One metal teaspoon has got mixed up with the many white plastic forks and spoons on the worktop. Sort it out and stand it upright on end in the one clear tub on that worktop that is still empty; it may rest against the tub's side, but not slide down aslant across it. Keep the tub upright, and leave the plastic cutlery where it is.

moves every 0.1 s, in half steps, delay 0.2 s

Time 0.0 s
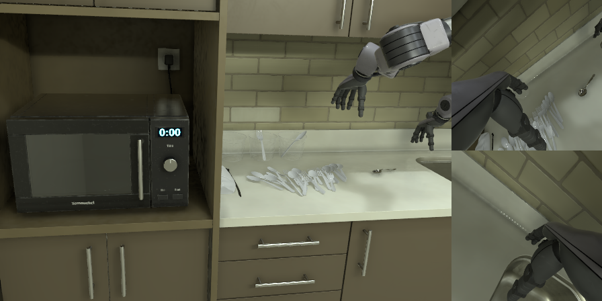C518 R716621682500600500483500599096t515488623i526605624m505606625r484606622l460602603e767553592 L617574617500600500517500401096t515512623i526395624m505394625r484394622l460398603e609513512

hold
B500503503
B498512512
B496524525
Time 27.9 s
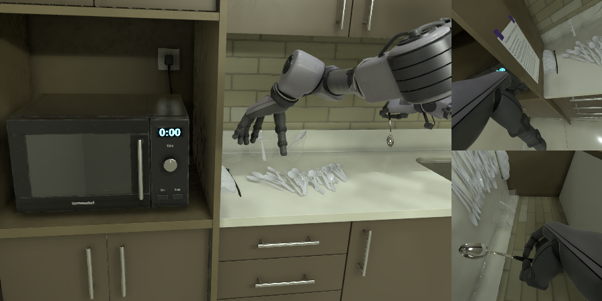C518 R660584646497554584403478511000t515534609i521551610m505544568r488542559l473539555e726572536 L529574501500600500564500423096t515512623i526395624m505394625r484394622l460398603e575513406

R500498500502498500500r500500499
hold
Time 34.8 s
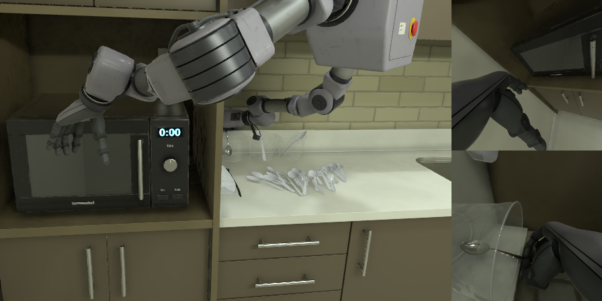C518 R505613687475551582403484481000t516535608i521551610m505544567r488542559l473539554e586559594 L427574471500600500582500442096t515512623i526395624m505394625r484394622l460398603e497513392

R500504498
R500504500
hold
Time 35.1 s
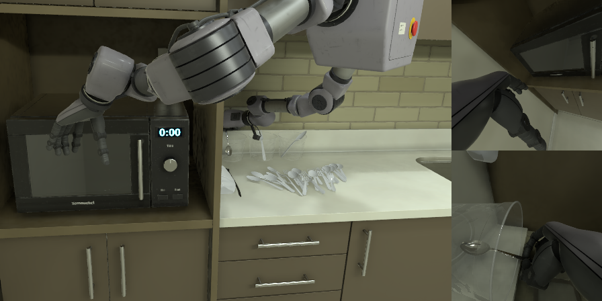C518 R505613687475551582403484481000t516535608i521551610m505544567r488542559l473539554e586559594 L427574471500600500582500442096t515512623i526395624m505394625r484394622l460398603e497513392

R500502500
hold
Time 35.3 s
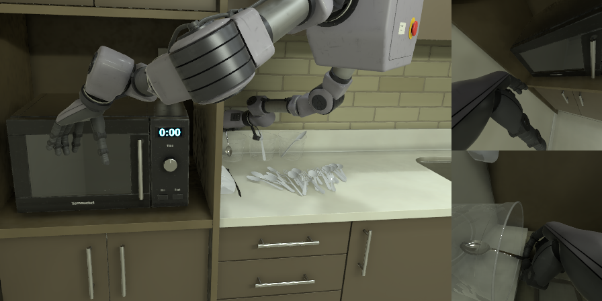C518 R505614687475551582403484481000t516535608i521551611m505544567r488542559l473539554e586559594 L427573471500600500582500442096t515512623i526395624m505394625r484394622l460398603e497513392

hold
hold
Rt501503499i500497498
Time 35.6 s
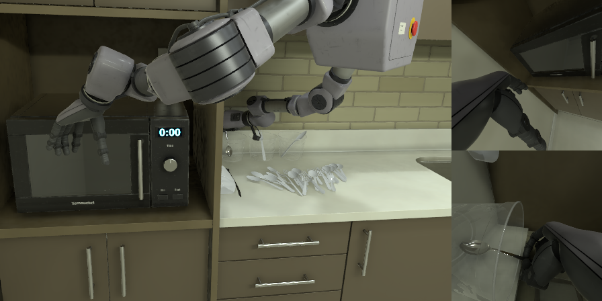C518 R505614687475551582403484481000t516535608i521551611m505544567r488542559l473539554e586559594 L427574471500600500582500442096t515512623i526395624m505394625r484394622l460398603e497513392

Rt500501499i500499499
Rt500499500i500501500
hold
Rt500499500i500501500
Rt500498500i500503500m500500501r500500501l500500501
Rt500495500i501508499m500500504r500499504l500499503
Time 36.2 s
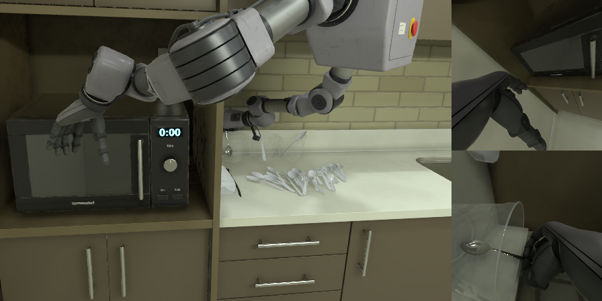C518 R505614687475552582403484481000t516534608i521552610m505544567r488542559l473539554e586559594 L427574471500600500582500442096t515512623i526395624m505394625r484394622l460398603e497513392

Rt500492501i501511499m500500506r500499505l500499504
Rt500490502i501511500m500500505r500499504l500499504
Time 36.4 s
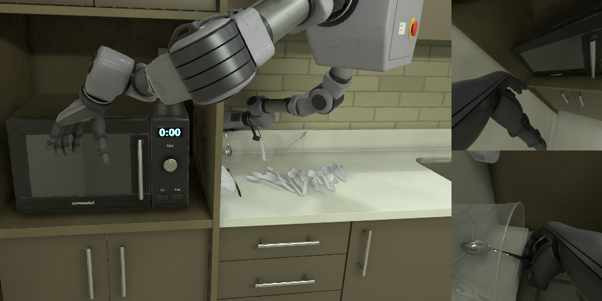C518 R505614687475552582403484481000t516533608i521553610m505544567r488542559l473539554e586559594 L427574471500600500582500442096t515512623i526395624m505394625r484394622l460398603e497513392

Rt500492500i501509500m500500503r500499503
Rt500496499m500500502
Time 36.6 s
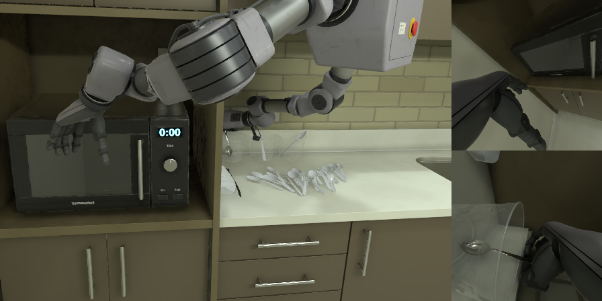C518 R505614687475551582403484481008t516529608i522560610m505543571r489541563l473538557e586559594 L427574471500600500582500442096t515512623i526395624m505394625r484394622l460398603e497513392

Rt500500499i500502500
Rt500502500
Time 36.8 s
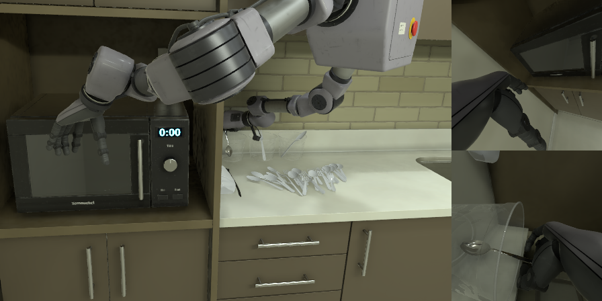C518 R505614687475551582403484481017t516523609i523566610m505543573r489540565l473538559e586559594 L427574471500600500582500442096t515512623i526395624m505394625r484394622l460398603e497513392

hold
hold
hold
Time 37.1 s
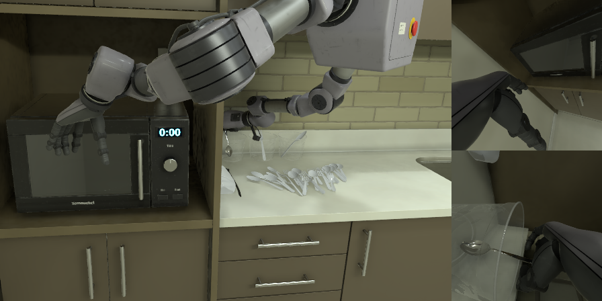C518 R505614687475551582403484481018t516523608i523569610m505543574r489540566l473538559e586559594 L427574471500600500582500442096t515512623i526395624m505394625r484394622l460398603e497513392

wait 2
R500498498
R503490488
R508480474
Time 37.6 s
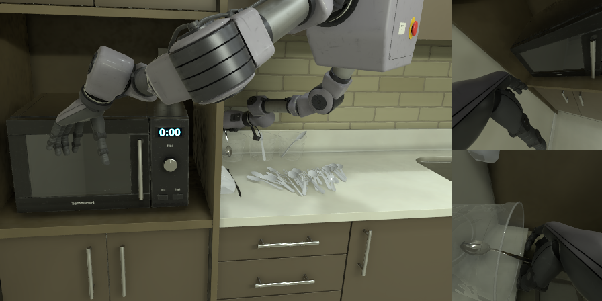C518 R505614687475551582403484481017t516524609i523568610m505543574r489540566l473538559e586559594 L427574471500600500582500442096t515512623i526395624m505394625r484394622l460398603e497513392

R511470463
R513462455
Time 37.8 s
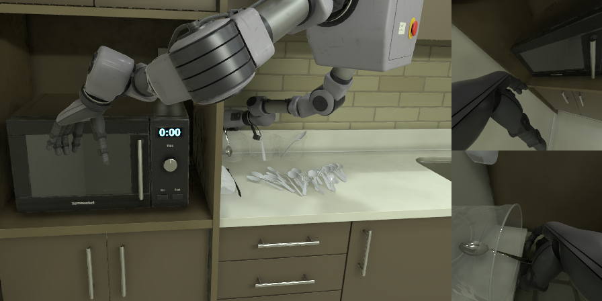C518 R505612685475552582403484481017t516524609i523568610m505543574r489540566l473538559e587560593 L427573471500600500582500442096t515512623i526395624m505394625r484394622l460398603e497513392

R516454441
R521450433
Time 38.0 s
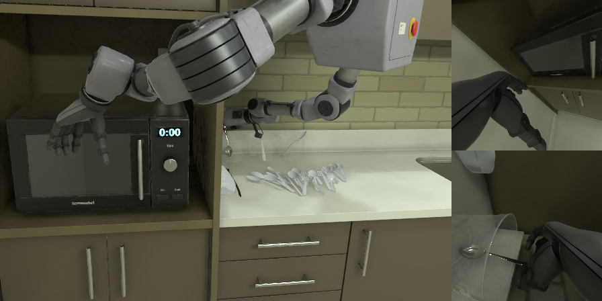C518 R506609681475552582403484481017t516524609i523568610m505543574r489540566l473538559e590563588 L427574471500600500582500442096t515512623i526395624m505394625r484394622l460398603e497513392

R521450433
R516458443
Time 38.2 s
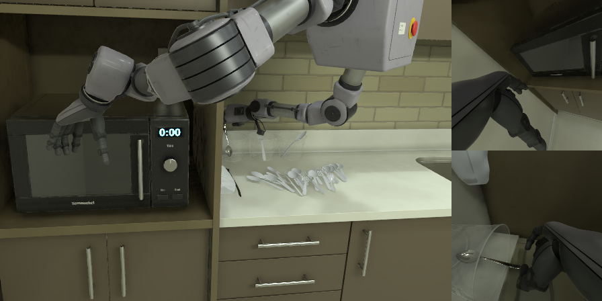C518 R508604675475552582403484481017t516524609i523568610m505543574r489540566l473538559e594566583 L427573471500600500582500442096t515512623i526395624m505394625r484394622l460398603e497513392

R513468457
R508478470
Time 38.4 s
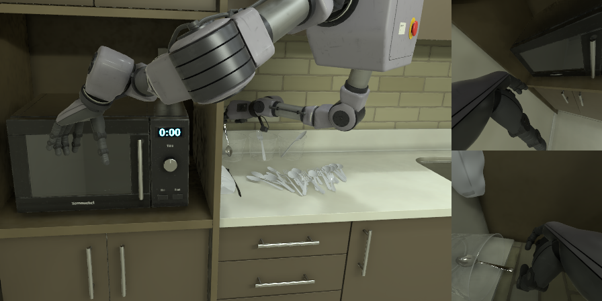C518 R510599668475552582403484481017t516524609i523568610m505543574r489540566l473538559e599568577 L427573471500600500582500442096t515512623i526395624m505394625r484394622l460398603e497513392

R503488484
hold
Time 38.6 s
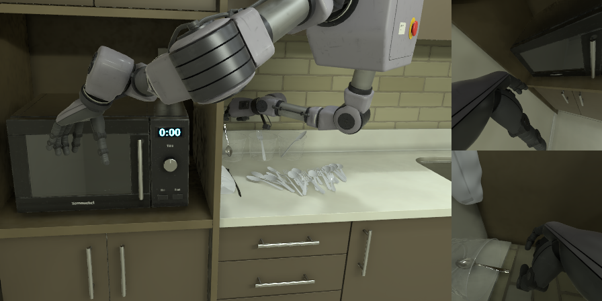C518 R512596664475552582403484481017t516524609i523568610m505543574r489540566l473538559e602570573 L427573471500600500582500442096t515512623i526395624m505394625r484394622l460398603e497513392

hold
hold
